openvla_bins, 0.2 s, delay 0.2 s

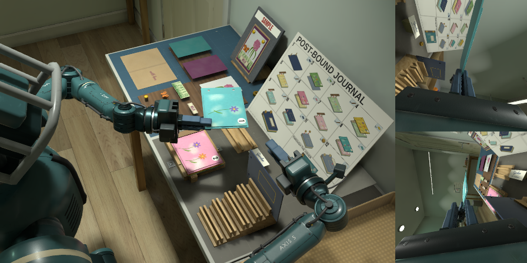R 174 39 1051, -46 -60 65, 30 59 75, 18. L 23 -19 1144, 100 7 -5, 1 -71 -70, 3. Base. Camera 1021, 0 -70 -71

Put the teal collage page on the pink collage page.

135 144 119 140 156 92 41 119 142 144 124 117 115 0 128 128 128
